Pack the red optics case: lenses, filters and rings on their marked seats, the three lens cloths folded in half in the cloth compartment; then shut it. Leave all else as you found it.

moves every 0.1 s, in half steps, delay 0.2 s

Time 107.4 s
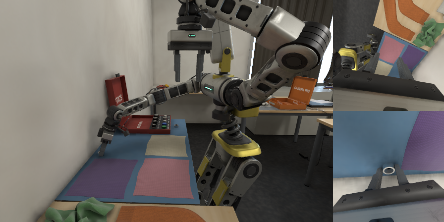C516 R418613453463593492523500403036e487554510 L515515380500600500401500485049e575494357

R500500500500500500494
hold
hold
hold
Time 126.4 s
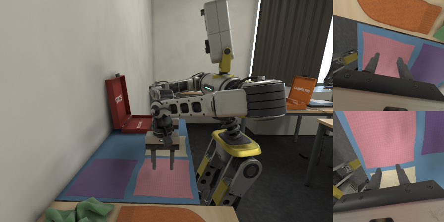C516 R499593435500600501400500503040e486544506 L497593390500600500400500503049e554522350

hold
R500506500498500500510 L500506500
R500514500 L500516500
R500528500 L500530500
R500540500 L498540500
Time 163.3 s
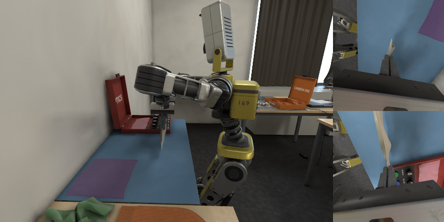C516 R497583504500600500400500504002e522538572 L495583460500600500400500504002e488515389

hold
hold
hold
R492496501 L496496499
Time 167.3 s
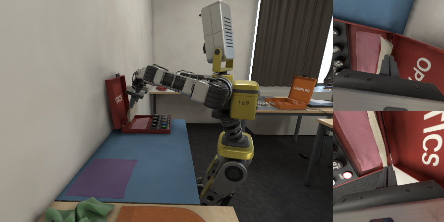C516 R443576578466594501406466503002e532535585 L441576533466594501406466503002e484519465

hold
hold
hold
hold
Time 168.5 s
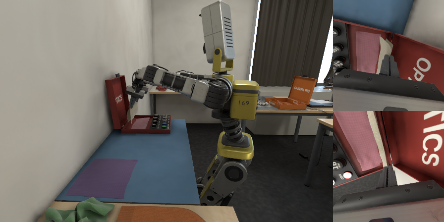C516 R443577578466594501406466503002e532535585 L441576533466594501406466503002e484519465

R476512500 L476512500
R475516502 L475518502
R484522501 L484524501
R492530501 L492528501500500502500
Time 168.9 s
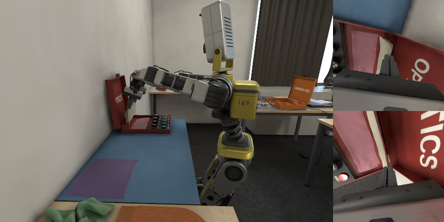C516 R439578578466594501406466503002e529535581 L437578533466594501406466503002e485521467

R500532500 L500530500
R506530499 L508530501
R516526499 L514528499
R522526500 L520526500
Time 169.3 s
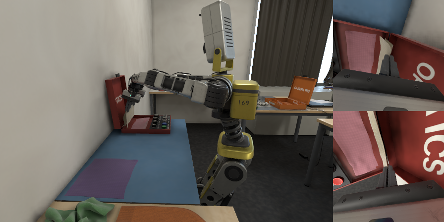C516 R436584578466594501406466503002e527538579 L435584533466594501406466503002e485525468

R524524500 L525524498
R524524500 L525524498
R524524500 L524524500
R525524498 L524524500e499500496
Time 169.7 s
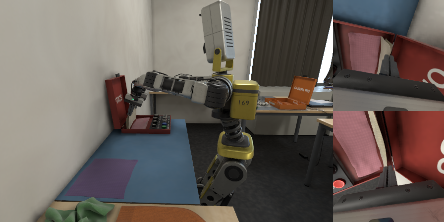C516 R441590578466594501406466503002e531541583 L439590533466594501406466503002e484526466

R525524498 L525524498e499496496
R524524500 L525524498
R524524500 L525524498
R524526500 L522524500
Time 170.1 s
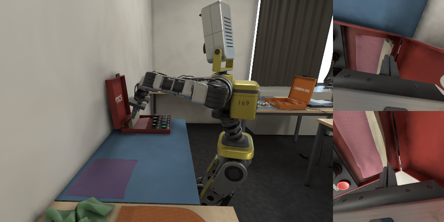C516 R446595578466594501406466503002e536544588 L444595533466594501406466503002e483526465

R522524500 L522524500
R525524498 L524526500
R525526498 L525526498
R524524500 L525524498
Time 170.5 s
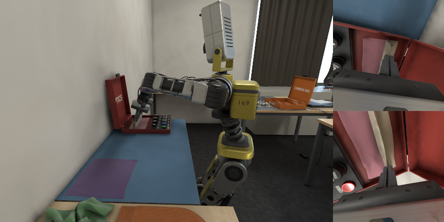C516 R451600578466594501406466503002e540546591 L449600533466594501406466503002e483527465

R524524500 L524522500
R525524498 L524524500
R522522500 L522522500
R518518499 L520518500
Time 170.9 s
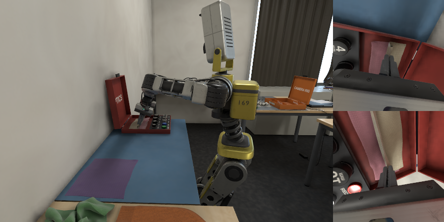C516 R456605578466594501406466503002e545548594 L454605533466594501406466503002e483529465

R514512500 L514512499
R508508499 L508508499
hold
hold
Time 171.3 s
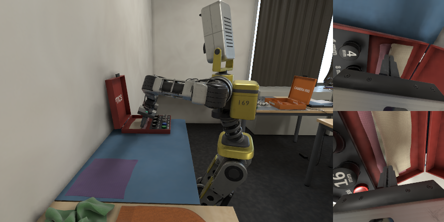C516 R460609577466594501406466503002e548550596 L459609532466594501406466503002e483531465

hold
hold
R500500500500500500520 L500500500500500500520
hold
hold
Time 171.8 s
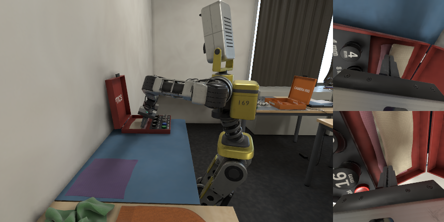C516 R461610577466594501406466503002e548550596 L459610532466594501406466503002e483531465

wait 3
R504494501 L502494500
R506488501 L506488499e502482500
R508476499 L510476500500500498500e501476496
R511464498500500498500 L512466500
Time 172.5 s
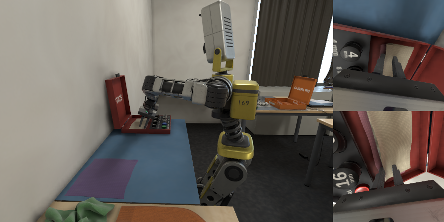C516 R461609577466594501406466503022e549550596 L459609532466594501406466503022e483531465

R510454500499500494500 L510454500499500494500
R508450499500500490500 L508450499500500490500
R506446501500500488500 L506446501500500488500
R504446499500500488500 L506446499500500488500
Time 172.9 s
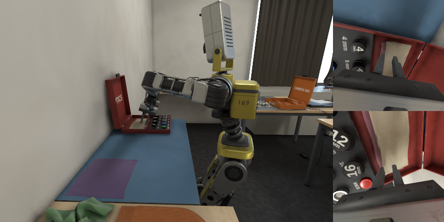C516 R463602577468595501405468503022e550547597 L461602532468595501405468503022e483526464

R504450499500500490500 L504450499500500490500
R504458499499500492500 L504458501499500492500
R504470501499500494500 L504472501499500494500
R502482500499500496500 L502482500499500496500
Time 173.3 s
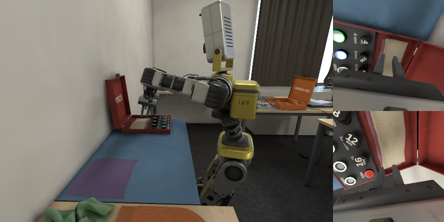C516 R464591577476597501403476503022e547541596 L463591532476597501403476503022e482521462

R500492500500500498500 L500492500
hold
hold
R503500492500502498522 L499500494500502498522
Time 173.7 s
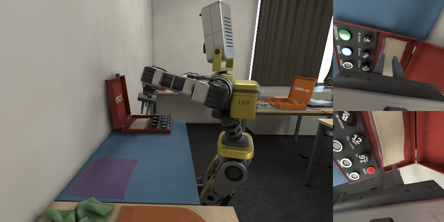C516 R465586577479598501402479503022e546539596 L463586532479598500402479503022e482520461

R505498481498504498500 L499498484500506498500e495488483
R511498463499510496500 L498498467499510496500
R515496448499514496500 L496496453499512496500
R520496434499516494500 L494496440499516494500
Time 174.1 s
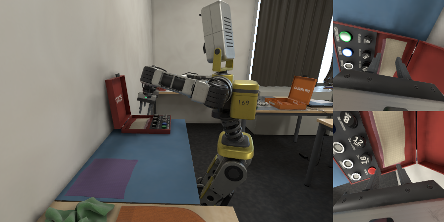C516 R465586575480598501402480505044e545539595 L463586531480598501402480505044e482519460

R523496427497518491500 L494496434497520491500
R524496423497520491500 L494496432497520491500
R524494421497520491500 L494496432497520491500
R524494421497520491500 L494494430497520493500e492494433
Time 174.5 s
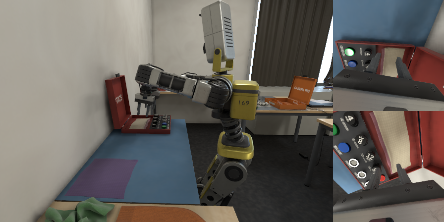C516 R469585562484599502403484516044e542539593 L462585519485599502403484517044e478518447

R524494421497520491500 L494496430497520493500e496492434
R524496423497520491500 L494496430497520491500
R524496421497520491500 L494496430496518491500
R524496421497520493500 L494494430496518491500
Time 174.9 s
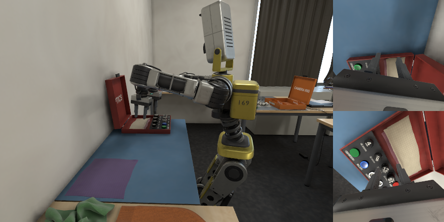C516 R474584545491600502405490531044e536539588 L460584504490599502406490532044e475517432

R524494423497520493500 L494494432497520491500
R523494431497518493500 L495496438497518493500
R517496440497514493500 L497498447497516493500e510496457
R512498457499510496500e482494476 L498496463499510496500e507496471
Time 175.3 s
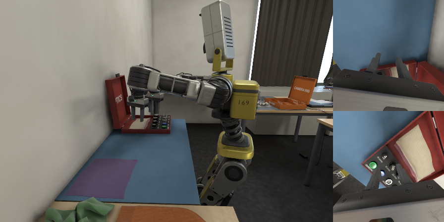C516 R479583529496600501411496545044e529539581 L459583489496600501411496545044e476518419

R509498473499506496500 L498496477498506498500
L498500489
R500502498500502500500
L500500500500500500500
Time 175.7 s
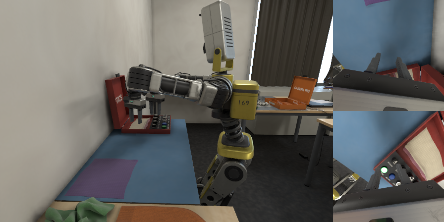C516 R482582519500600500415500552044e525538576 L458582480500600500415500552044e477518411

R500500500500500500500
B500500501
B501500507
B502500518
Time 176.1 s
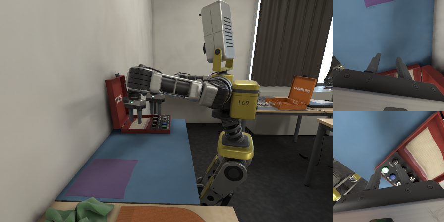C516 R482583518500600500415500553044e525538576 L458583480500600500415500553044e477518411

B504500532
R500500498 B505500545
L498500498 B507500556
R500500498 B508501564
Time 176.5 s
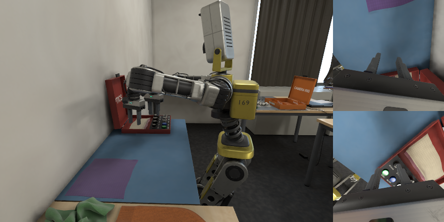C516 R479583514500600500413500549044e519538573 L458583474500600500413500549044e480518406

R498500498 L500500498 B509501570
B509501575
B509500577
B508500575
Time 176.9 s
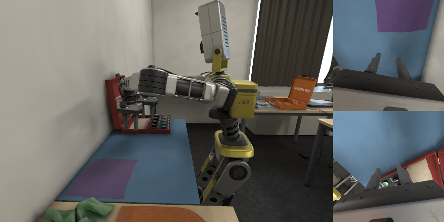C516 R471583495500600500405500532044e499538561 L457583453500600500405500532044e491518390

L500500500 B508501571
B508501565
B507500558
B506500547
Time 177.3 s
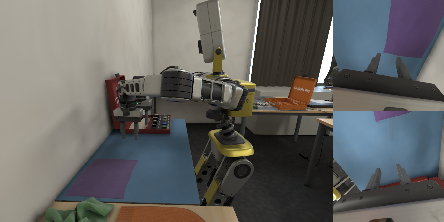C516 R466583472500600500400500510044e478538542 L462583427500600500400500510044e509518374

B504500535
R500500502 L500500502 B503500522
B501500510
R499500504 L497500504
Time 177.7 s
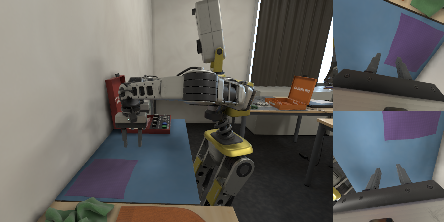C516 R465583456500600500400500495044e467538527 L468583411500600500400500495044e522518365

hold
L500500500
hold
hold
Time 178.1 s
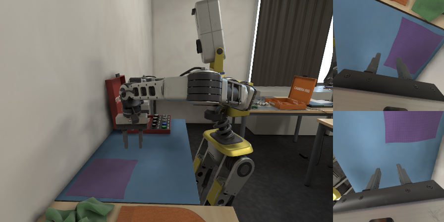C516 R465583455500600500400500493044e466538526 L468583410500600500400500493044e524518365

R495502495 L492502497
R486506489500502500500 L484506489500502500500
R473512479500504500500 L469512480500504500500
R465518471500504500500 L454518471500506500500
R454522463500506500500 L444522463500506500500
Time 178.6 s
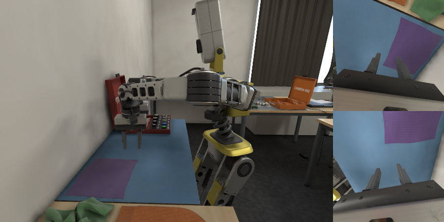C516 R464583454500600500400500494044e466538525 L467583409500600500400500494044e523518365

R446524460500506500500 L436524458500506500500
R445524458500508500500 L433524455500508500500
R445526456500508502500 L434526458500508502500e464522532
R449534458498506502500 L440534461500506502500e468524533
